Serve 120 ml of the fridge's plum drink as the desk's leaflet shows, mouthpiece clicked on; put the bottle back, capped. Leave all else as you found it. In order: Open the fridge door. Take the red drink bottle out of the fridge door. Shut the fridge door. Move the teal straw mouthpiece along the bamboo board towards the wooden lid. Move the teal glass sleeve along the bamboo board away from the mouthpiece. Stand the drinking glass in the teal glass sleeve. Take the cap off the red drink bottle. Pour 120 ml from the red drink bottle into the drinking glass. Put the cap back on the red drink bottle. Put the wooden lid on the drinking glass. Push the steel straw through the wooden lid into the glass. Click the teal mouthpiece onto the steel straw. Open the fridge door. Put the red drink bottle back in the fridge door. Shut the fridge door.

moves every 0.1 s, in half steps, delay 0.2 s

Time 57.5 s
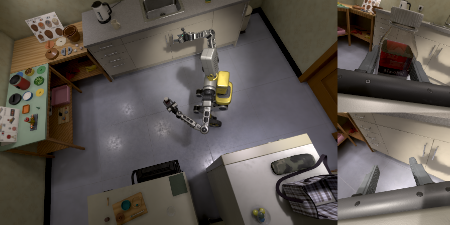C568 R468868604429549551558501581061e560876612 L435911443437500578578500563054e529914360

B516500510
B521500513
B525500516
B530501519
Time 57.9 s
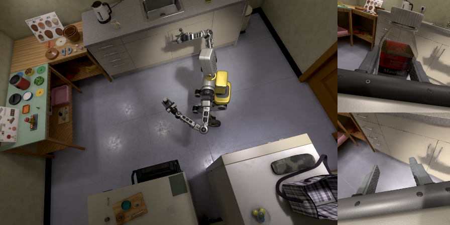C568 R459868602428549549556501583061e551876613 L430911441435500576576500565054e527914360

B535501522
L499500498 B539501524
B542501527
R499500498 B546501530
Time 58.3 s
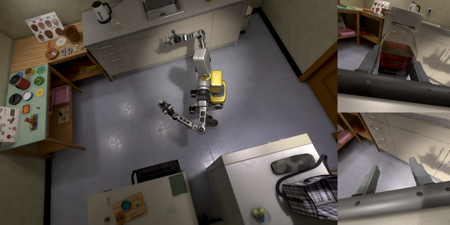C568 R437868598425549544551501586061e528876614 L418911434430500572572500570054e520914361

B550501532
B554502534
B557502536
B561502539
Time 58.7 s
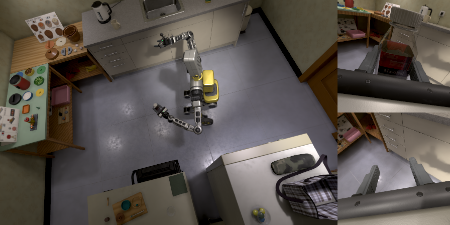C568 R410868590421549538543501590061e503875614 L405911425425500566566500575054e514914360

L502498499 B563502541
B566503542
R500500500 B568503543
B570503544
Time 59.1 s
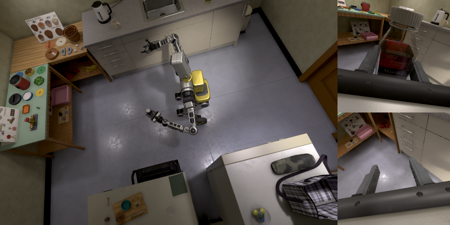C568 R372869574417549528532501595061e463875609 L386911410417500556556500583054e503914359

B571503546
B573503547
B574503547
B575503547
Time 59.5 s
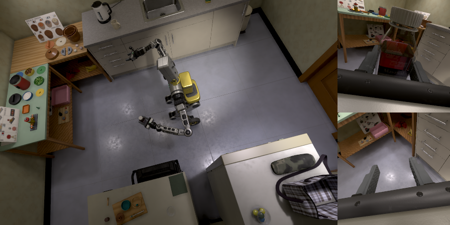C568 R326869547414549515517501598061e405876594 L365911388410500543543500590054e487914354

B575503548
B575504548
B575504548
B574503548
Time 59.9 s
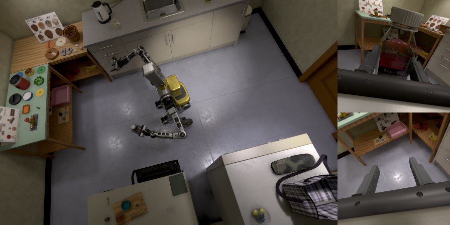C568 R286869516413549502503501600061e358876574 L349911364404500529529500596054e473914348

B573503547
B572503546
B571503545
B569503544
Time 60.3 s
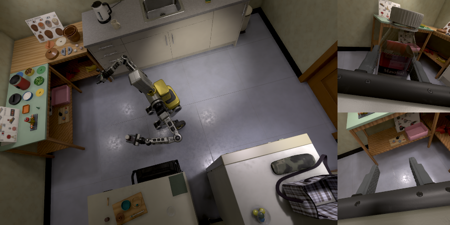C568 R256869485413549491491501600061e325876555 L337911341401500517517500599054e464914343

B567503543
B564502541
B561502539
B558502537
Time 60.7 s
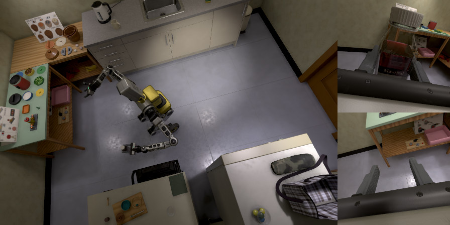C568 R226869443416549479476501597061e279876519 L328911313400500502502500600054e452914332

B555502535
B552501533
B548501531
L498498501 B544501529
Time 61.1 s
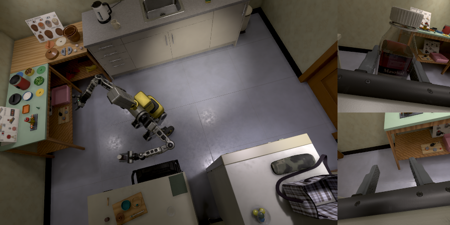C568 R209869411418549470466501594061e253876491 L323911292400500492492500600054e445914325

B540501526
B536501523
R501500502 B532501520
B527500517
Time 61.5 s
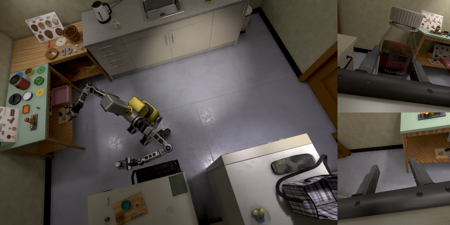C568 R198869385421549463458501591061e236876469 L321911277401500484484500599054e440914318

B522500514
B517500511
R501498502 B512500508
B507500504
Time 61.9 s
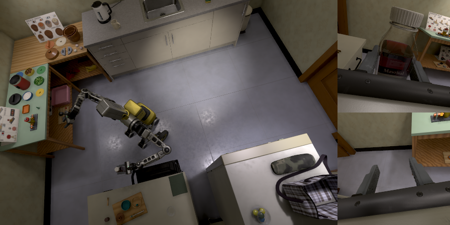C568 R193869372423549460455501589061e228876458 L321911268402500480480500598054e438914315

B503500502
B501500505
B500500513
B500500522
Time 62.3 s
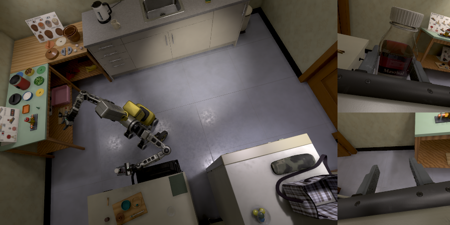C568 R192868368423549459453501588061e225876453 L321911266402500478478500598054e437914314

B501500531
B502500539
R501500497 B502500547
L502500499 B501500554
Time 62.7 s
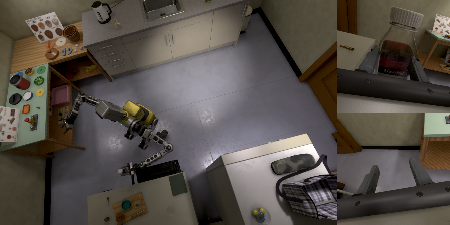C568 R195869354427549452445501584061e221876442 L333911264405500470470500595054e444914323

B501500561
R500500500 B502500567
B502500571
L501498502 B502500575
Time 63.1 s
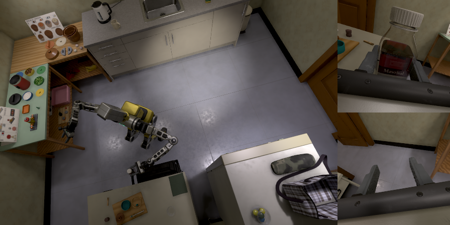C568 R206868327437549440431501573061e215875419 L357911264412500453453500588054e456914342

L501498502500498500500 B502500578
B502500581
B502501582
B502501583
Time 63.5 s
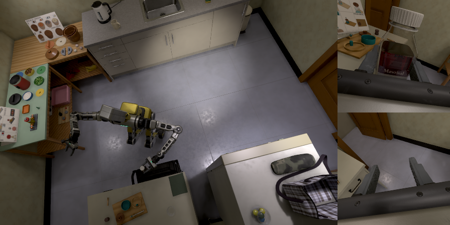C568 R223869300450549428418501557061e213875396 L384911269424500435435500576054e464914362

B502500582
R500500500 B502500580
B502500577
B501500574
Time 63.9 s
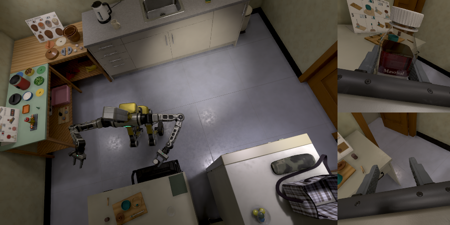C568 R255869270472549418405501532061e220875355 L419911285444500417417500556054e470914400

B501500569
B502500564
B502500558
R498500501 B501500551
